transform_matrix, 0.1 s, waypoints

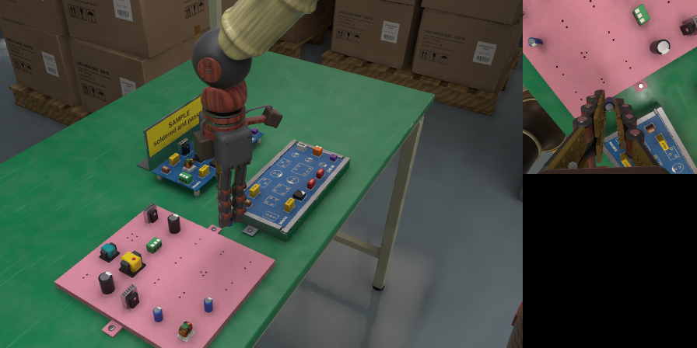R 644 228 95, 0 -1 -100, 94 -34 0, 12. Camera 169 679 659, 53 -60 -60, -74 -67 1
matrix: 0.339 0.941 0.001 0.644 0.941 -0.339 -0.007 0.228 -0.006 0.004 -1.000 0.095; gripper: 0.012

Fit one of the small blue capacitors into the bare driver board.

matrix: 0.331 0.944 -0.003 0.658 0.944 -0.331 -0.011 0.148 -0.011 0.001 -1.000 0.107; gripper: 0.010
